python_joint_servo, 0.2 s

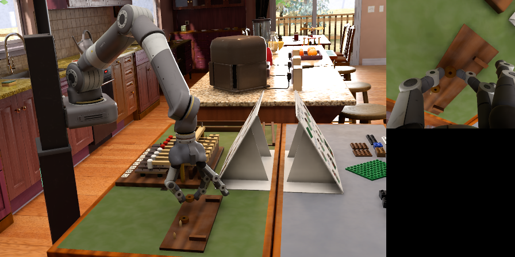R joints 61 53 -17 84 4 54 -95, 256 -603 57, 0 0 -100, 100 -6 0, 26, tips 0 -26 176, 30 107 170, 0 23 178, -30 107 170. Torso joints 787. Base. Camera -164 -1785 627, 34 90 -27, 93 -37 -6
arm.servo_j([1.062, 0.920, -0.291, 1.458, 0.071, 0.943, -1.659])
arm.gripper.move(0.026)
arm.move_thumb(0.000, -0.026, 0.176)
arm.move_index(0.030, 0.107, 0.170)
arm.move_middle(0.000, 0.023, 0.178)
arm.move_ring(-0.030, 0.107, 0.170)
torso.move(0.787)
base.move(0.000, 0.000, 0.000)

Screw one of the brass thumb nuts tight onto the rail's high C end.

arm.servo_j([1.061, 0.912, -0.293, 1.457, 0.064, 0.955, -1.660])
arm.gripper.move(0.011)
arm.move_thumb(0.000, -0.022, 0.175)
arm.move_index(0.030, 0.102, 0.173)
arm.move_middle(0.000, 0.016, 0.176)
arm.move_ring(-0.030, 0.102, 0.173)
